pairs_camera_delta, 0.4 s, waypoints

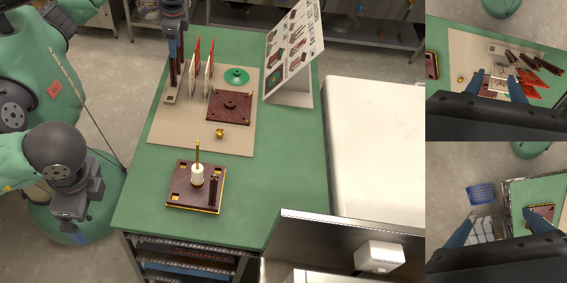R -244 139 661, -4 60 80, 7 -79 60, 110. L -120 -299 1058, -4 61 79, 14 -78 61, 51. Base. Camera 896, 4 -60 -80

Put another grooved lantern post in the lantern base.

R: position x=+1 y=+1 z=+0 rotation rx=-0.1 ry=+0.0 rz=+0.0 | L: position x=-19 y=-26 z=+46 rotation rx=+0.6 ry=+0.2 rz=+1.1 | base forward=+0 left=-1 turn_left=+0.0
